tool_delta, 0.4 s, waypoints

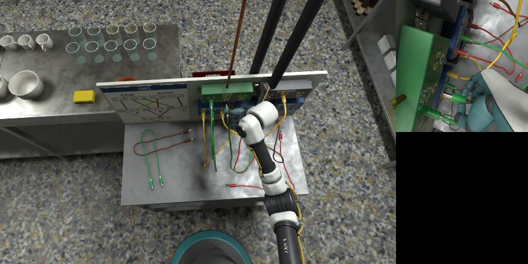R 100 869 412, -81 46 37, 50 86 3, 2, tips 17 35 106, 18 58 108, 7 45 62, -10 43 56, -22 42 51. Base. Camera 2003, -1 93 36, 100 1 0

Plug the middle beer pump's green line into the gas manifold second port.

R503501503500501500498t503515492i503483490m500500499r500501499l500500500 B500500500
